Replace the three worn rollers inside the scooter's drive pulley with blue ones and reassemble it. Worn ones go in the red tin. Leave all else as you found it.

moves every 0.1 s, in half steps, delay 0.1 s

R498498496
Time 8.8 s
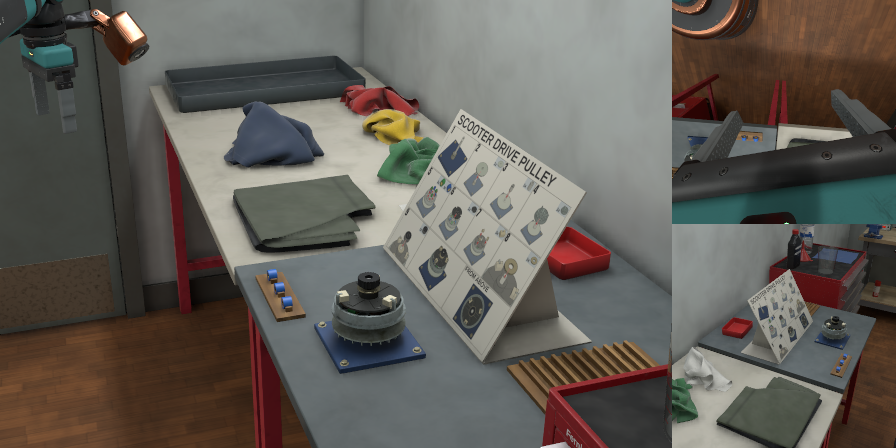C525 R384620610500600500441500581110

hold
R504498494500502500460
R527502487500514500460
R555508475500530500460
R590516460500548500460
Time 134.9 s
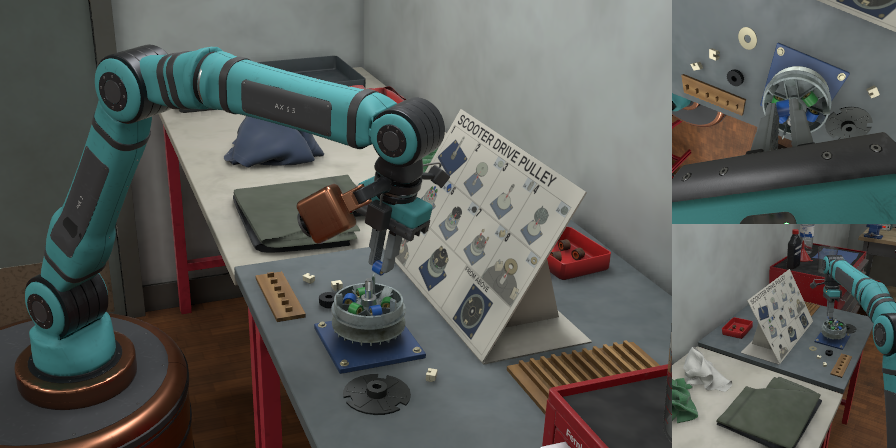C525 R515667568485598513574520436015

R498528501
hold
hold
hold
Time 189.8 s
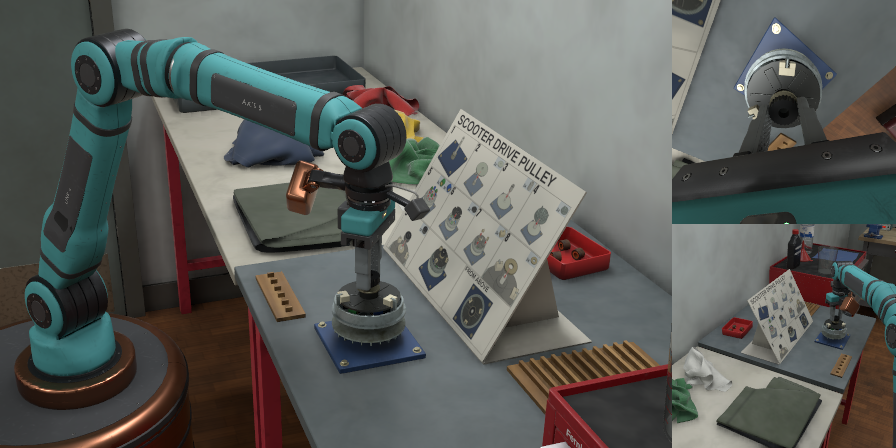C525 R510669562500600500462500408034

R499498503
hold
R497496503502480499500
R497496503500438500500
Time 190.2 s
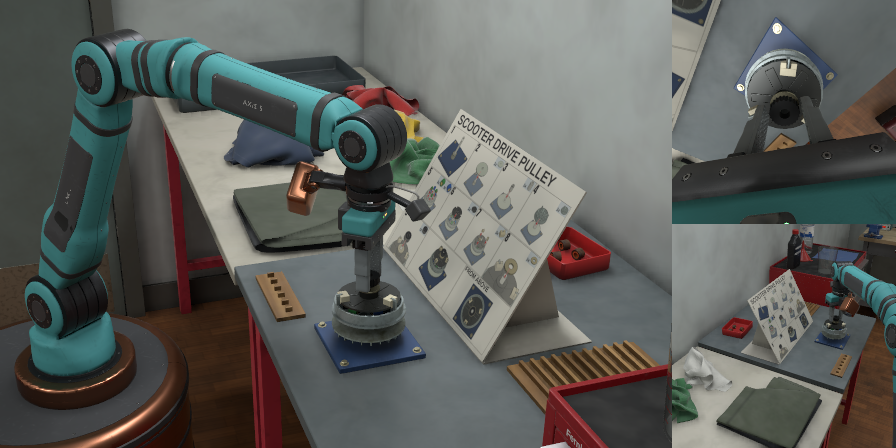C525 R510670562500600500463500407041

R499496503500396500500
R499496503499372498500
R499496503500364500500
R498496501500364500500
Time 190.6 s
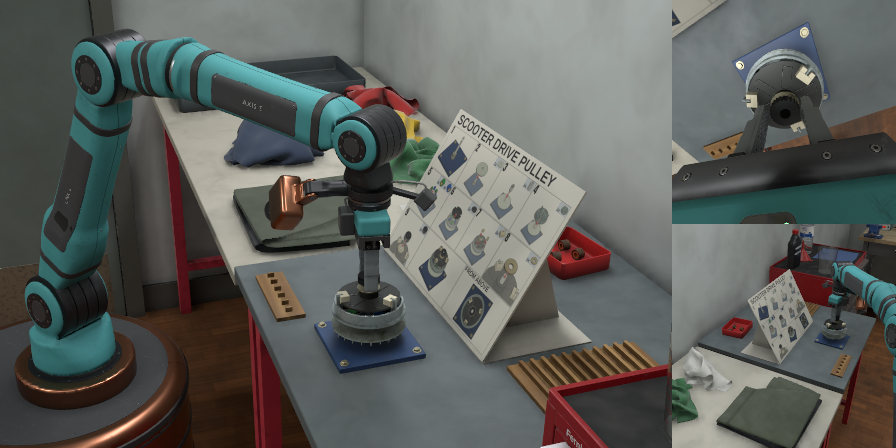C525 R510669563500600501520500402041

R498496501500364500500
R499498503500364500500
R497496503499364498500
R497496503499364498500
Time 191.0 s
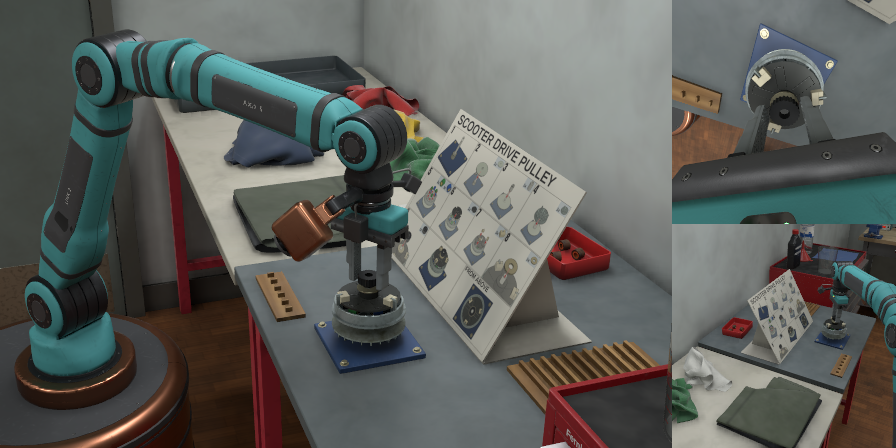C525 R510670562499600501585501448041

R499496503499364498500
R498496501499364498500
R499496503499364498500
R498496501499364498500
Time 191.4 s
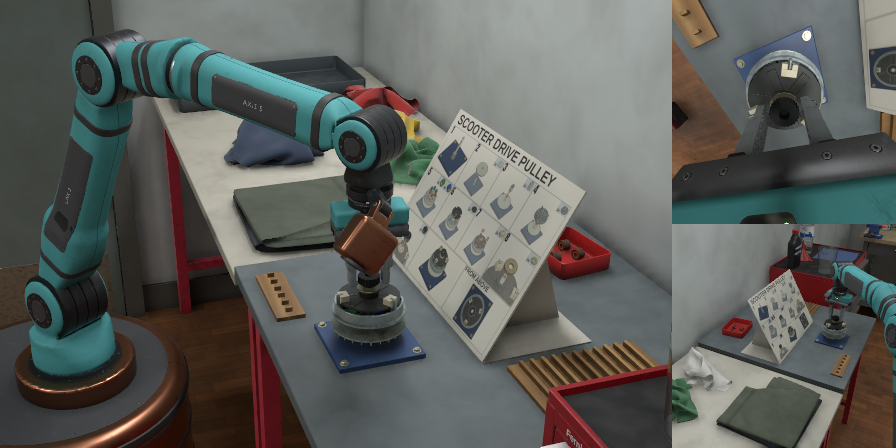C525 R510669562500600501596500527041

R499496503499364498500
R499498503500364500500
R499496503500364500500
R499496503500364500500
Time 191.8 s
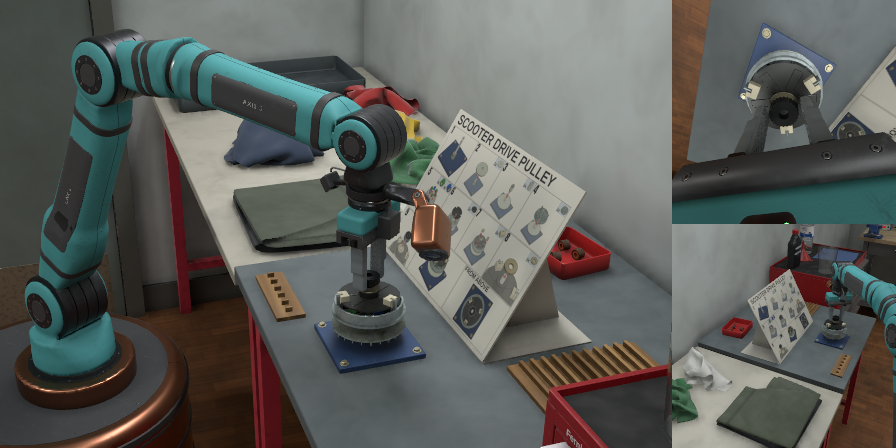C525 R510669562499600500546500589041

R498496501499364498500
R496496502499364498500
R496496502500366500500
R499498503500366500500
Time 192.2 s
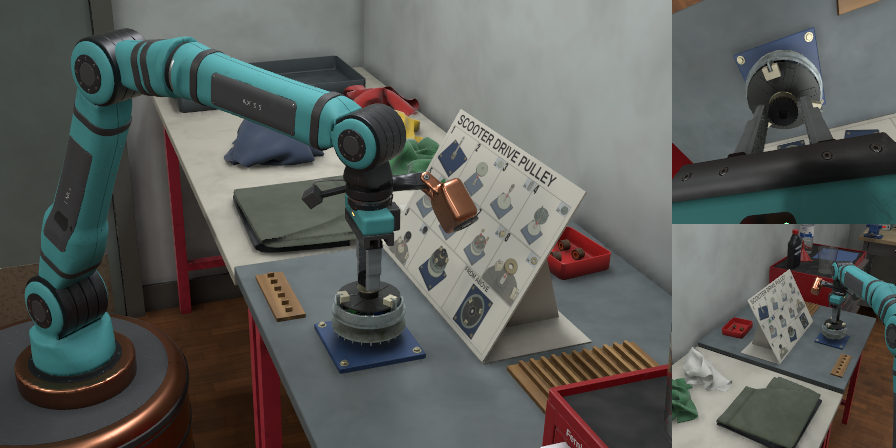C525 R510669562500600499467501594041

R499498503501386502500
R499498503502426499500
R499496503502468499460
hold
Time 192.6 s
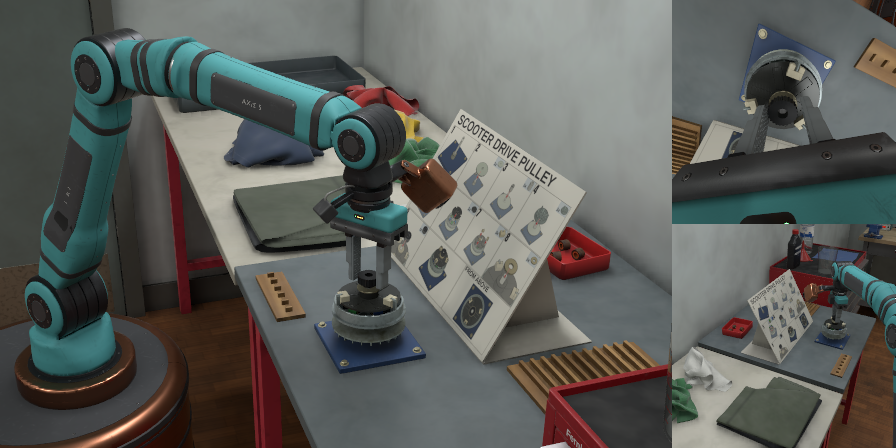C525 R510669563500600500419500558039

hold
hold
R497496503501522502500
R497496503501564502500
R497498503500604500500
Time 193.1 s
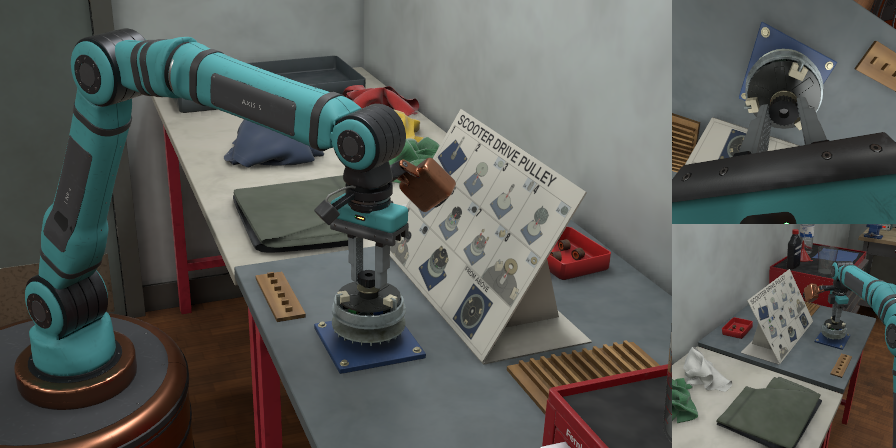C525 R510669562501600500419501559033

R497498503500628500500
R497498503500636500500
R495498504500638500500
R495498504500638500500
